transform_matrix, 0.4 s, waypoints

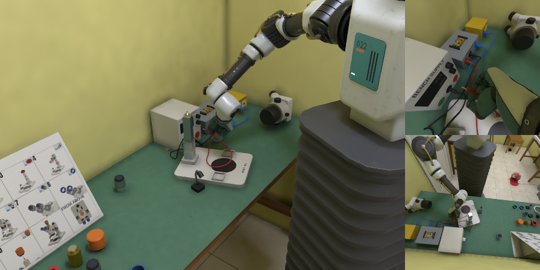R 185 -613 795, 50 -32 -81, -79 -56 -27, 0, tips 18 37 106, 19 57 108, 7 45 62, -10 43 56, -22 42 51. Base. Camera 705 592 1570, -33 -80 -51, -92 40 -4
matrix: 0.362 -0.788 0.498 0.185 -0.767 -0.555 -0.321 -0.613 0.529 -0.266 -0.806 0.795; gripper: 0.000; thumb: 0.018 0.037 0.106; index: 0.019 0.057 0.108; middle: 0.007 0.045 0.062; ring: -0.010 0.043 0.056; little: -0.022 0.042 0.051
base: 0.000 0.000 0.000

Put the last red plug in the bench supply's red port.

matrix: 0.277 -0.835 0.476 0.175 -0.831 -0.457 -0.319 -0.653 0.483 -0.307 -0.820 0.749; thumb: 0.022 0.063 0.086; index: 0.026 0.031 0.086; ring: -0.010 0.044 0.056
base: -0.001 0.000 0.000
